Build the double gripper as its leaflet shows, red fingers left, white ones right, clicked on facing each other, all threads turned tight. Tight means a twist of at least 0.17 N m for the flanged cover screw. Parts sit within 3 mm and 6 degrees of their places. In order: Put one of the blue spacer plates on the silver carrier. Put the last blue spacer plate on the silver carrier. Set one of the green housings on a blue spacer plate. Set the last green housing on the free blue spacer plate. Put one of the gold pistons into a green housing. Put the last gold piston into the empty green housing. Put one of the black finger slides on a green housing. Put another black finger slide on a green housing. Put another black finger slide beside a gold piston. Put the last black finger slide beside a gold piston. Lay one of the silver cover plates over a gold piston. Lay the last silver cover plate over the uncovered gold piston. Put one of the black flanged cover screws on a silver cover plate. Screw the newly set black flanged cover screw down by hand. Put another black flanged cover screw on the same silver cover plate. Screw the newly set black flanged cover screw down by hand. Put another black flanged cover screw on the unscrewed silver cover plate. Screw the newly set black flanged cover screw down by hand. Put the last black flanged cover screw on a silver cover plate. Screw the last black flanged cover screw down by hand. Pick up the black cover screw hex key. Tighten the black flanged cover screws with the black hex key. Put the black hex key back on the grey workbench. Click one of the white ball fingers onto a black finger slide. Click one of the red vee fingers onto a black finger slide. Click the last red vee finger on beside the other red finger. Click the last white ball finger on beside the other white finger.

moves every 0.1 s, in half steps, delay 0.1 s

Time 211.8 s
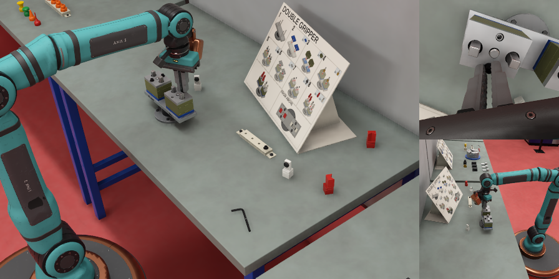C539 R457753630500600500414500551008

R499500499500646500500
R498500499500646500500
R498500499500644500500
R498500500500644500500
R498500498500644500500
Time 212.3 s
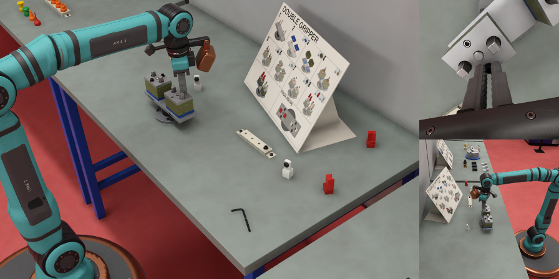C539 R457753630500600500498500600008

R500500498500646500500
R499500498500646500500
R499500498498646501500
R499500499499644501500
R498500499499644502500
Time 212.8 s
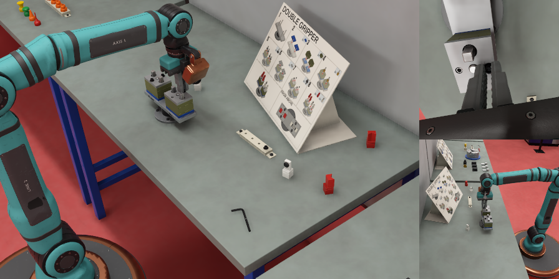C539 R457753630500600501583499555008

R498500499500644500500
R498500500500644500500
R500500500500644500500
R500500500500618500500
R500500500500574500510
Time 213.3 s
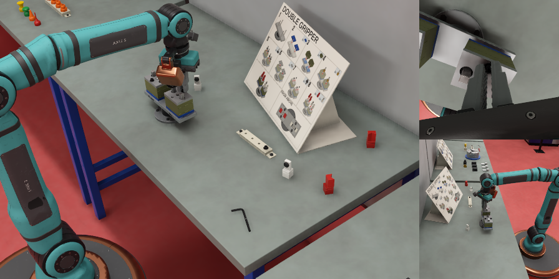C539 R457753630500600500591500460008

R499498498500504500507
R499500498500436500500
R499498498500384500500
R499496498500360500500
R497496499500352500500
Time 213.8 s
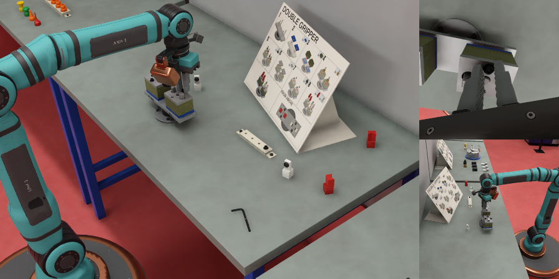C539 R458753630500600500590500457015

R498498499500350500500
R498498498500350500500
R498498500500350500500
R498498499500350500500
R498498499500350500500
